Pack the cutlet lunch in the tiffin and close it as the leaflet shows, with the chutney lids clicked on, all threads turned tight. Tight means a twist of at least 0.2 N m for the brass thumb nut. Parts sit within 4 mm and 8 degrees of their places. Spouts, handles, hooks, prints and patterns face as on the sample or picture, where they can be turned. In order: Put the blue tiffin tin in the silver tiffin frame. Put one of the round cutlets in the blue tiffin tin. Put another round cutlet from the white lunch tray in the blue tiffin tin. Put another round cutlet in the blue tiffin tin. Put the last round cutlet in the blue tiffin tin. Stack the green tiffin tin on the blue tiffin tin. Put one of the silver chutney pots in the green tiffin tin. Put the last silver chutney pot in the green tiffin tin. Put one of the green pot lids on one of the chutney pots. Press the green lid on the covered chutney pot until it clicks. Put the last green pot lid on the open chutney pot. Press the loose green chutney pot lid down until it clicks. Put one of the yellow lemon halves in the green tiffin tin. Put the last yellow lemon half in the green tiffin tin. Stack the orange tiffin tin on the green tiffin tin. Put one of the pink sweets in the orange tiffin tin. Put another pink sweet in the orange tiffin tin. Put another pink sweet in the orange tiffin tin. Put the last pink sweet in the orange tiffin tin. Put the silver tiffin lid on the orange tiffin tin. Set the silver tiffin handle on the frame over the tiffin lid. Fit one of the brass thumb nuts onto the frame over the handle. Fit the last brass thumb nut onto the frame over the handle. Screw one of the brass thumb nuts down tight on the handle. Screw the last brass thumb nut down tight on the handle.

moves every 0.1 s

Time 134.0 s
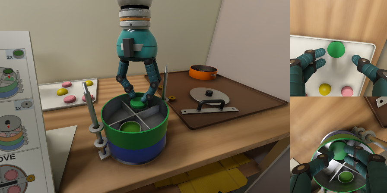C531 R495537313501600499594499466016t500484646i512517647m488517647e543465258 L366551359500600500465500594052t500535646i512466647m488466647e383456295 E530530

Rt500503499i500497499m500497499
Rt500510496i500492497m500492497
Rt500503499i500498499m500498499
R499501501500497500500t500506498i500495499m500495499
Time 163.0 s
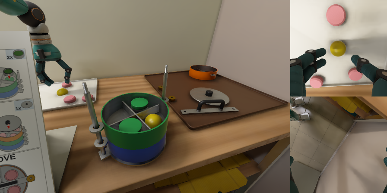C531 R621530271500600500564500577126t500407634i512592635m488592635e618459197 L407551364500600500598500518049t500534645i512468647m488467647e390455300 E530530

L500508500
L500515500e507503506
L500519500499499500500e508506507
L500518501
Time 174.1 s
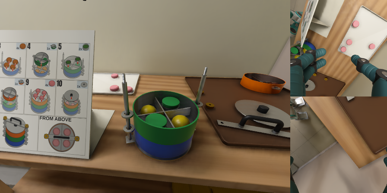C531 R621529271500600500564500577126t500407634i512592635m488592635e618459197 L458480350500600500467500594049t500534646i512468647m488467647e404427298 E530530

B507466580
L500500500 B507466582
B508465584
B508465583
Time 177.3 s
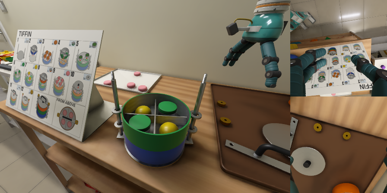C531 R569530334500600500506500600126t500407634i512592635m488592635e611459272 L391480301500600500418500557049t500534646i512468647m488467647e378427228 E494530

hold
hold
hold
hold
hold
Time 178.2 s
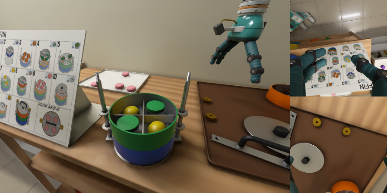C531 R569530338500600500499500600126t500407634i512592635m488592635e610459277 L387480295500600500415500552049t500534646i512468647m488467647e378427221 E491530

R543505502500496499500
R548506502500495499500
R549506503500495499500
R549506503500496499500
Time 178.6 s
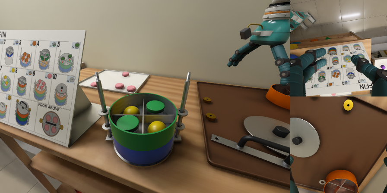C531 R590532339501600500492500600126t500407634i512592635m488592635e617460271 L387480295500600500415500552049t500534646i512468647m488467647e378427221 E491530

R549506502500496499500e511499489
R549506502500495499500
R549506502501495499500
R549506502501496499500
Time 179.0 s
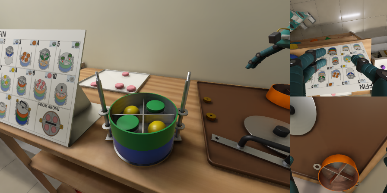C531 R611535340502600501485499599126t500407634i512592635m488592635e621461267 L387479295500600500415500552049t500534646i512468647m488467646e378427221 E491530

R549506503500495499500
R549506503500495499500
R548507503500495498500
R546509502500496498500
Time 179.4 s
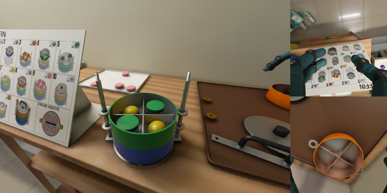C531 R632538341504600501478500598126t500407634i512592635m488592635e622465267 L387479295500600500415500552049t500534646i512468647m488467646e378427221 E491530

R542510502500496499500
R530511501500496499500
R517512501500497499500
R507508501
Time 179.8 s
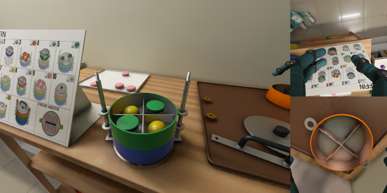C531 R644543341504600501473500596126t500407634i512592635m488592635e619471270 L387479295500600500415500552049t500534646i512468647m488467646e378427221 E491530

hold
hold
hold
R500509502
R499517504500499500500
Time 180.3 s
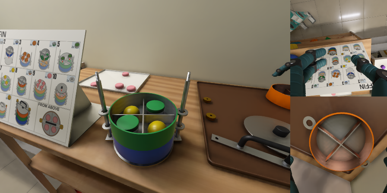C531 R644544342505600501473500596126t500407634i512592635m488592635e618472271 L387479295500600500415500552049t500534646i512468647m488467646e378427221 E491530

R498521503
R499519502
R500517501
R500515500
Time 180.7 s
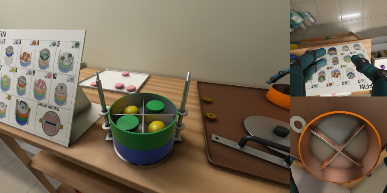C531 R643553342505600501473500596126t500407634i512592635m488592635e614478274 L387479295500600500415500552049t500534646i512468647m488467647e378427221 E491530

R500509500
R500503500
hold
R500500500t500504504i500496504m500496503
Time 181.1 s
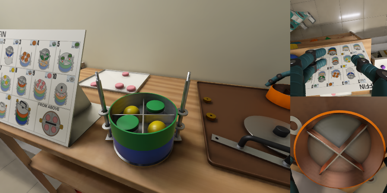C531 R643555343505600501473500596126t500407634i512592635m488592635e614479274 L387479295500600500415500552049t500534646i512468647m488467646e378427221 E491530

Rt500505504i500495504m500495503
Rt500506505m500494504
Rt500509505i500494504m500495503
Rt500508505i500494504m500496503
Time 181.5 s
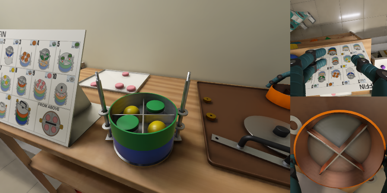C531 R643555342505600501473500596126t500413639i512587639m488587638e614480274 L387479295500600500415500552049t500534646i512468647m488467646e378427221 E491530

Rt500507504m500497503
Rt500504502i500496502m500498501
Rt500514506i500489505m500490504
Rt500525509i500480508m500481507
Rt500528509i500478508m500480508
Ri500478508
Rt500527509m500481508
Rm500480508
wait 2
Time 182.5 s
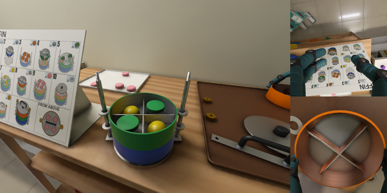C531 R643555342505600501473500596126t500418641i512584640m488584640e614479274 L387480295500600500415500552049t500534646i512468647m488467647e378427221 E491530

R500492500500497500500e503490498
R500482500500494500500e507483495
R500468500501491500500e511478492
R496461499500488500500e512475490
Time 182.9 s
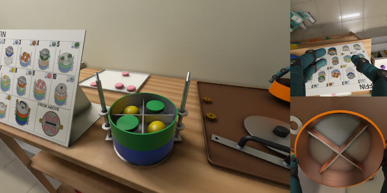C531 R643546342505600502463500593126t500418641i512584640m488584640e616474272 L387480295500600500415500552049t500534646i512468647m488467646e378427221 E491530

R487455497500484501500
R475459492499481501500
R464464490499481501500
R456474488499482501500
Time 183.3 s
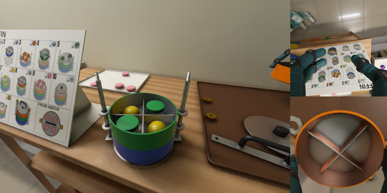C531 R633530340504600502442500581126t500418641i512584640m488584640e623461264 L387479295500600500415500552049t500534646i512468647m488467646e378427221 E491530

R452482486499483501500
R450485486499484501500
R449487486499484501500e502487493
R450487486500484501500
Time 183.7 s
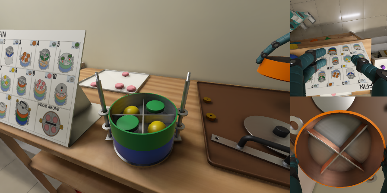C531 R609523333503600503421501562126t500418641i512584640m488584640e626456259 L387480295500600500415500552049t500534646i512468647m488467647e378427221 E491530

R449486486500484501500
R450487485499484500500
R450486486499484500500
R450487486499484501500
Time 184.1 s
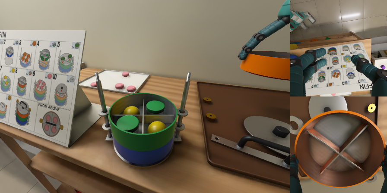C531 R588517327503600503409501541126t500418641i512584640m488584640e625453260 L387480295500600500415500552049t500534646i512468647m488467647e378427221 E491530

R450487486500484501500
R450487486500484501500e488494513
R449486486499484501500
R450486486499484500500
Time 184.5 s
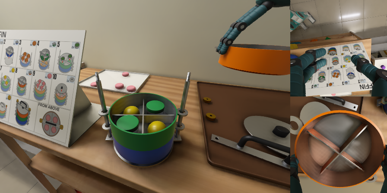C531 R566511321502600503402501518126t500418641i512584640m488584640e620451266 L387480295500600500415500552049t500534646i512468647m488467647e378427221 E491530

R450486486500484500500
R450486486500484501500
R450486486500484501500t500525508i500478508e475495520
R450487486500484500500e471493521
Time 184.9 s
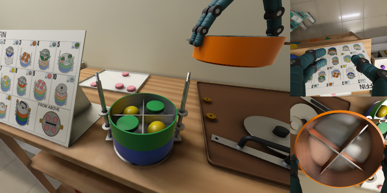C531 R544505314501600504400501494126t500418641i512584640m488584640e611450274 L387480295500600500415500552049t500534646i512468647m488467647e378427221 E491530

R450487486500484500500e469494521
R451487486499484500500e467495520
R450485486500484501500e464494519
R450486486500484501500e462494517
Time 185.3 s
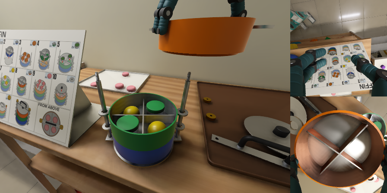C531 R523500308500600504405501470126t500418641i512583640m488584640e596447283 L387480295500600500415500552049t500534646i512468647m488467647e378427221 E491530

R450489486500483500500e459495516
R450491486501482500500e458495513
R455504487501481500500e462502512
R463515489500481501500e469509510
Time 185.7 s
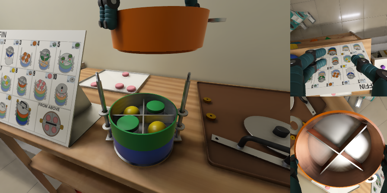C531 R502499303499600505417502445126t500418641i512583640m488584640e579446289 L387480295500600500415500552049t500534646i512468647m488467646e378427221 E491530

R478521493500485501500e482512507
R492519498500490501500
R499513499500495500500
hold
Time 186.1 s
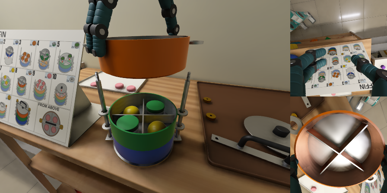C531 R498506301498600504424502435126t500418641i512583640m488584640e574450292 L387480295500600500415500552049t500534646i512468647m488467647e378427221 E491530

R500499500
hold
R501500500
R500506498501500501500
R499512497
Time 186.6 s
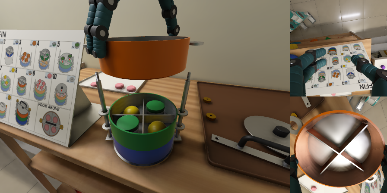C531 R498507301498600505424502435126t500418641i512583640m488584640e574451292 L387480295500600500415500552049t500534646i512468647m488467646e378427221 E491530

R500517498
R500519499
R500517499
R500513499
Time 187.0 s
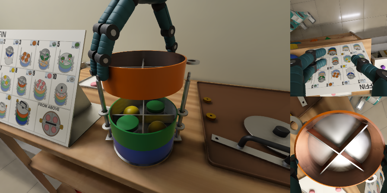C531 R498515300498600505424502435126t500418641i512583640m488584640e574455292 L387480295500600500415500552049t500534646i512468647m488467647e378427221 E491530

R500507500
hold
hold
hold
R500501500
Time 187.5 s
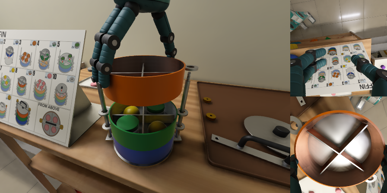C531 R498517301498600505424502435126t500418641i512583640m488584640e574456293 L387480295500600500415500552049t500534646i512468647m488467647e378427221 E491530

R500503499
R500504499
R500504500
R500505500
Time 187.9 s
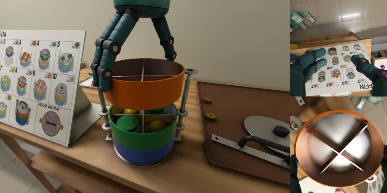C531 R498519300498600505424502435126t500418641i512583640m488584640e574457293 L387480295500600500415500552049t500534646i512468647m488467647e378427221 E491530

R500505500
R500505499
R500504499
R500505500
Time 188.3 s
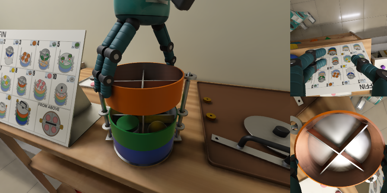C531 R498521300498600505424502435126t500418641i512583640m488584640e574458293 L387480295500600500415500552049t500534646i512468647m488467646e378427221 E491530

R500505500
R500505500
R500504500
R500503500
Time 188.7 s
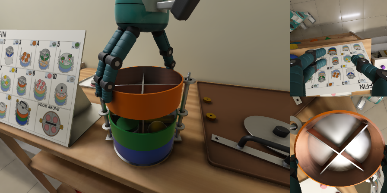C531 R498523300498600505424502435126t500418641i512583640m488584640e574460293 L387480295500600500415500552049t500534646i512468647m488467647e378427221 E491530

hold
hold
hold
R500506500
R500513500
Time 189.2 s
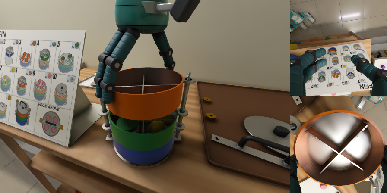C531 R498524300498600505424502435126t500418641i512583640m488583640e574460293 L387480295500600500415500552049t500534646i512468647m488467646e378427221 E491530

R500516499
R501515499e501505500
R501509499
R500505500
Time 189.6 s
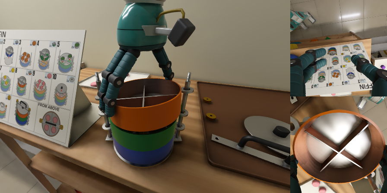C531 R498530300498600505424502435126t500417640i512583640m488583640e574463293 L387480295500600500415500552049t500534646i512468647m488467647e378427221 E491530

R500503500
R500502500t500520507i500484506m500486505
Rt500506503i500495502m500495502
R500502500t500499500i500501500m500501500
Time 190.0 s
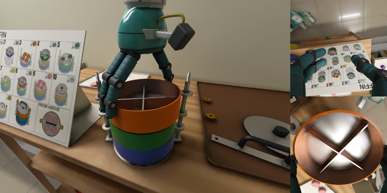C531 R498531300497600505424501435126t500417640i512583640m488583640e574464293 L387480295500600500415500552049t500534646i512468647m488467646e378427221 E491530

Rt500498499i500502499m500502499
Rt500498498i500503498m500503498
Rt500498498i500503498m500503498
Ri500502498
Rt500498498i500501499m500499500
